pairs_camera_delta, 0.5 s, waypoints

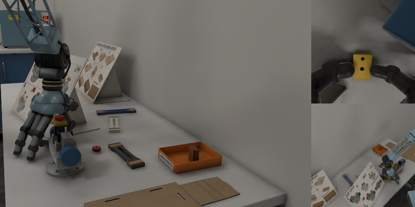R -325 128 985, -6 98 20, -56 13 -82, 24, tips 0 -26 158, 30 98 175, 0 21 160, -30 101 174. Base. Camera 399, 2 -97 -26

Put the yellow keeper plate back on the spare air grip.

position x=+2 y=-86 z=-25 rotation rx=-0.1 ry=+6.1 rz=+1.5 grip=-15 thumb thumb_x=+0 thumb_y=+6 thumb_z=-2 index index_x=+0 index_y=-3 index_z=+1 middle middle_x=+0 middle_y=-10 middle_z=-4 ring ring_x=+0 ring_y=-5 ring_z=+2 | base forward=+0 left=+0 turn_left=+0.0
